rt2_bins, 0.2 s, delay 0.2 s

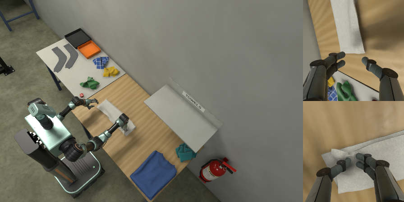R 563 -166 23, 0 3 -100, 18 98 3, 11, tips 0 -15 145, 12 14 146, -12 14 146. L 501 202 81, 62 -14 -77, -75 16 -64, 40, tips 0 29 146, 12 -28 147, -12 -28 147. Base. Camera 61 -795 1944, 41 30 -86, 71 -69 10

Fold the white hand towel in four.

0 128 128 128 128 128 128 224 128 126 128 128 130 128 128 129 127 128 128 128 128 128 128 174 128 128 128 128 128 128 128 128 128 128 128 128
